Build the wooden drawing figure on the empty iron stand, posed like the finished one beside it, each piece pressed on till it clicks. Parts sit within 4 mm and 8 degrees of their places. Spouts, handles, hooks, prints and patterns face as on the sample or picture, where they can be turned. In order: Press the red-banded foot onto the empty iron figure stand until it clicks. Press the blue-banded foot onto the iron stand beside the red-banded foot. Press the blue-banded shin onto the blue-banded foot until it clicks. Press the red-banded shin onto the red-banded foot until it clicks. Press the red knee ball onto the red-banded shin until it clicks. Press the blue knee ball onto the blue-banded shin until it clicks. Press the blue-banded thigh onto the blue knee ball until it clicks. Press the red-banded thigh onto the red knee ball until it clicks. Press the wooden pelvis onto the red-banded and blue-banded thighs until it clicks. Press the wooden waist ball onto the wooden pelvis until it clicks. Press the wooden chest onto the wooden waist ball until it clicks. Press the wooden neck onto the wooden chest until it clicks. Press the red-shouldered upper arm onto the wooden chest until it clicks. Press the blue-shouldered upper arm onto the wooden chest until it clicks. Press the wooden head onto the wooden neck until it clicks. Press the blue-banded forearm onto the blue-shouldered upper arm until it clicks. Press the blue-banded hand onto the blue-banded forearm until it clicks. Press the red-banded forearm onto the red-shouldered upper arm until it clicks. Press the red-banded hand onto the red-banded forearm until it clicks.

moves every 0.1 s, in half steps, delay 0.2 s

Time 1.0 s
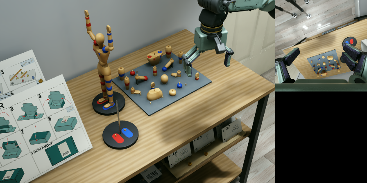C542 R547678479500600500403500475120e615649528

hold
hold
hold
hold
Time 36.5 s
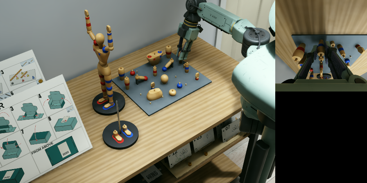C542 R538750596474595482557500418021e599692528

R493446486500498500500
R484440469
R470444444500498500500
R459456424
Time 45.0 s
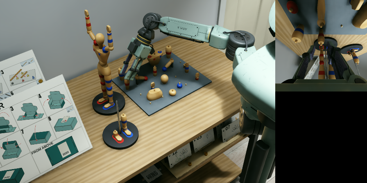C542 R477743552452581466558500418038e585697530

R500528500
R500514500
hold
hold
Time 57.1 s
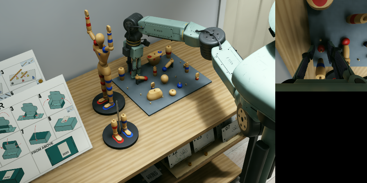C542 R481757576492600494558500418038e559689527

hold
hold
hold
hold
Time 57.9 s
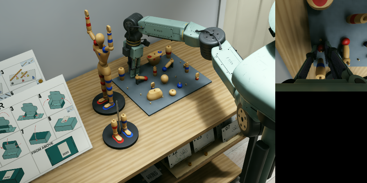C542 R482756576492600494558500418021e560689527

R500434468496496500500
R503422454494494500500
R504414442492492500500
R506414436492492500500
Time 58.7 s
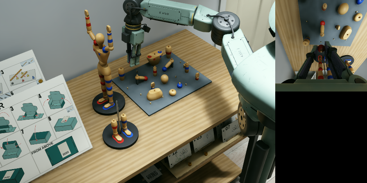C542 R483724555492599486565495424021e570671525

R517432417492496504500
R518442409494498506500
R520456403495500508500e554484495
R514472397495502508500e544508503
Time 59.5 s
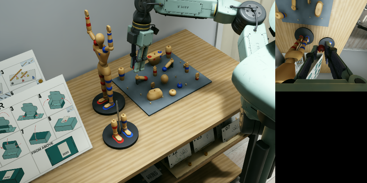C542 R488705513483597481566497425021e587663523

R448496401494500500500
R444500405496500498500
R440508410500498498500
R441528422504500494500
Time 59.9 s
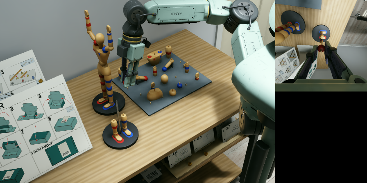C542 R477704492483596478566494425021e575659521

R448556445511504491500e415512489
R464574472517506491500e430530496
R486580499519506491500e456524499
R501566512516504493500
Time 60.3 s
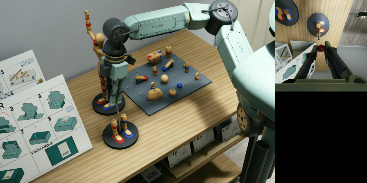C542 R466715479489598486564496423021e558660519

R503548512510502497500
R502530508506502500500
hold
R500502502
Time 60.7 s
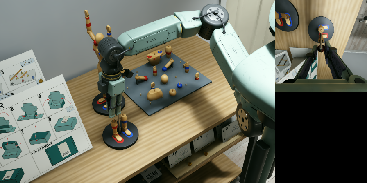C542 R467726481492600494562500422021e555662519

hold
R500500500
R500506500
R500518500498500498500
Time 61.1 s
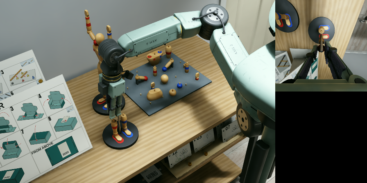C542 R467726481492600495562501422021e555662519

R500524500
R500522500
R500516500
R500512500
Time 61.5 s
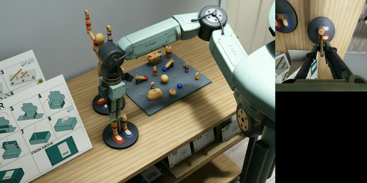C542 R467730482493600494562499422021e554664519

R500510500
R500510500
hold
R500502500
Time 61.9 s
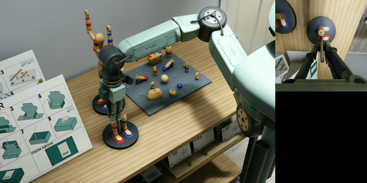C542 R467733482493600494562499422021e554665520

hold
hold
R500510500
R500516498
R498514498
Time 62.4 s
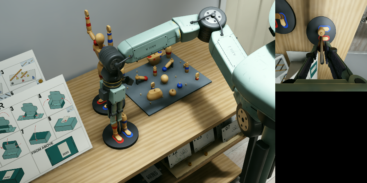C542 R467734482493600494562499422021e554665520

R500516500
hold
R500514500
R500506500
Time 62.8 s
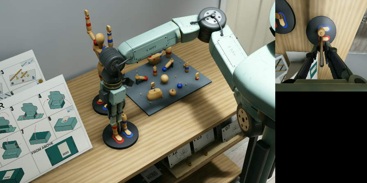C542 R467735481493600494562500421021e554666520

R500500500
R500498500
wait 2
R500498500500500500516
hold
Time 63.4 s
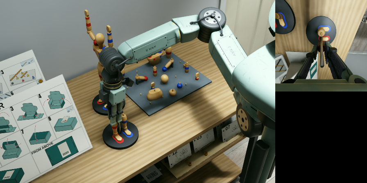C542 R467735481493600494562499421021e554665520

hold
hold
hold
hold
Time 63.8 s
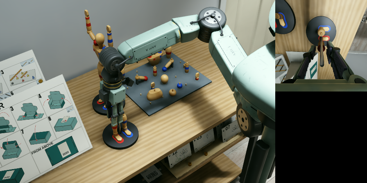C542 R467734481493600494562499421037e554665520

R500490500
R500470500
R500446500500498500500
R502424502500496500500
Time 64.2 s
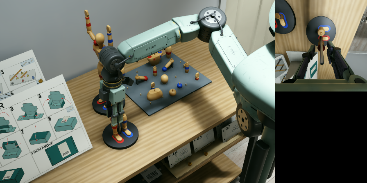C542 R467731481493600494562499422037e554664519

R508408507498494498500
R519402515498492498500e518488499
R534408530e531504510
R553428551e551502515
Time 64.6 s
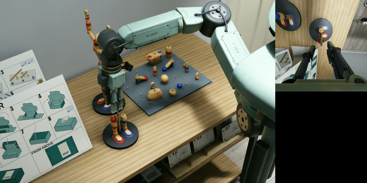C542 R469712483494600492565499424037e557659518

R566454568e573498516
R573482576502502500500e583506517
R577502579502506500500
R575516579500506500500
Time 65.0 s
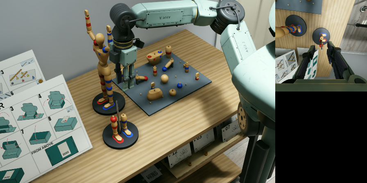C542 R482701496493600493565499424037e572659521

R575524577500506500500
R573532578
R571538576500504500500e578518497
R569542574500504500500e572522496
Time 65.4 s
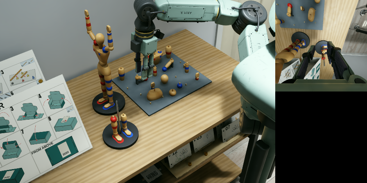C542 R499706514492599493562500422037e592664523

R569546576500504500500e566532496
R565550572500504498500e558536496
R562556570500504498500
R560562566
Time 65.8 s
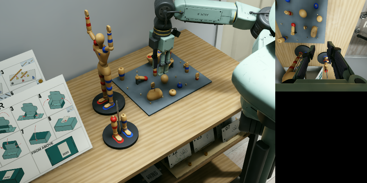C542 R514716530492599493560499420037e607671522

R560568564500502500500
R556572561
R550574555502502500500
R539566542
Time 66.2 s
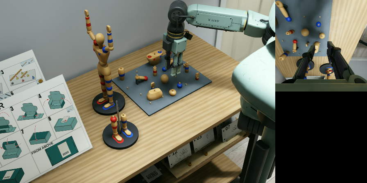C542 R527731544492599492559499419037e617680521

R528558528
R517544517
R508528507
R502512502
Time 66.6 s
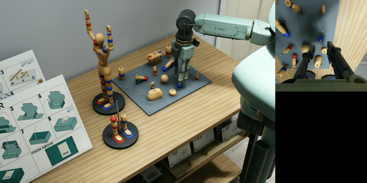C542 R533744551492599493558499419037e621687520

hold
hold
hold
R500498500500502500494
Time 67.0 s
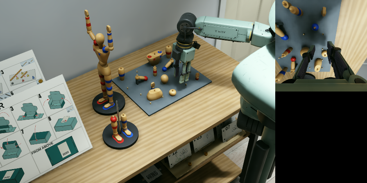C542 R534746551492599493558499419037e622687520

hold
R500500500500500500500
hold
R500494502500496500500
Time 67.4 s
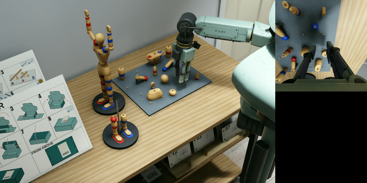C542 R534745551492599493558499418031e622687520

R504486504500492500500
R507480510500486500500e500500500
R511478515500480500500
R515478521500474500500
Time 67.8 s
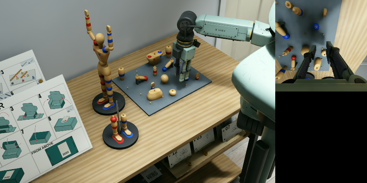C542 R534743552492599493562499422031e622687520

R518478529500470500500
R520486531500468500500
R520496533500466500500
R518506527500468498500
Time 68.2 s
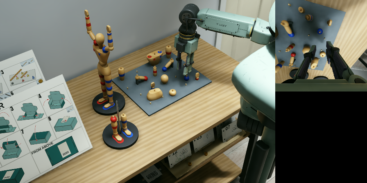C542 R538739558493599491578500437031e621686520

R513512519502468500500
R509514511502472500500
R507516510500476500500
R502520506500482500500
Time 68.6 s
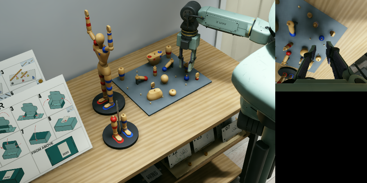C542 R541741563496599490591500458031e620687521

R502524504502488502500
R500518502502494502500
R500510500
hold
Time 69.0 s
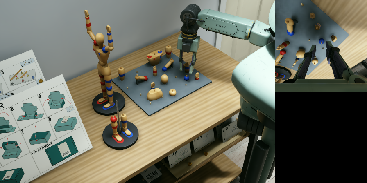C542 R542745564496599490594501467031e620690521

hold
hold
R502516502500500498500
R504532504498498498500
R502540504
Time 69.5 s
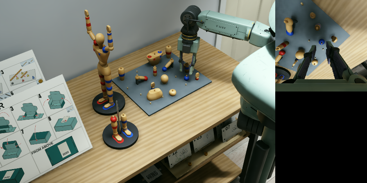C542 R542746564496599491594500467031e620690521

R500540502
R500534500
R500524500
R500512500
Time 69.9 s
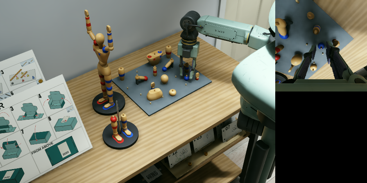C542 R542754564497599489595499468031e620695522

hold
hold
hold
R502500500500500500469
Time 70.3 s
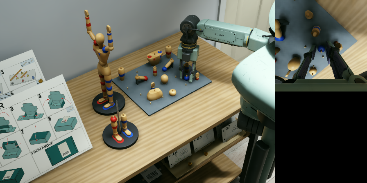C542 R542757564497599490595499468031e620695521

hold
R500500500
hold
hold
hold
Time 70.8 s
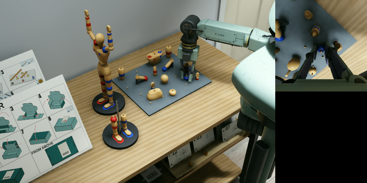C542 R542757564497599490595499468022e620695521

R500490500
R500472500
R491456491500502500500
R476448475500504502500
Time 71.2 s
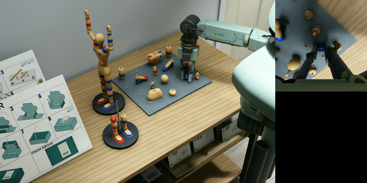C542 R542755564497599490595499468021e620694521

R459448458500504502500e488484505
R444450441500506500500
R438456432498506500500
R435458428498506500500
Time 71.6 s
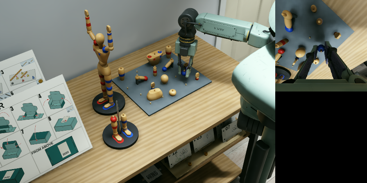C542 R536744558496599490594501465021e617689522

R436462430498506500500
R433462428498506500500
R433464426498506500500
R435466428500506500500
